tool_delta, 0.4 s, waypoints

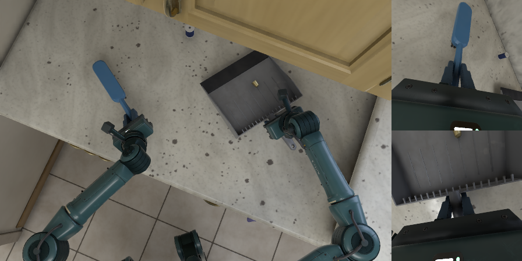R 249 1077 238, -17 95 26, 84 1 54, 22. L -188 1044 247, -20 67 71, 80 -30 51, 18. Camera 1149, 1 98 19, 100 -1 0

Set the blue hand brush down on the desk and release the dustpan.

R435578478491501527478 L467505523506503494482
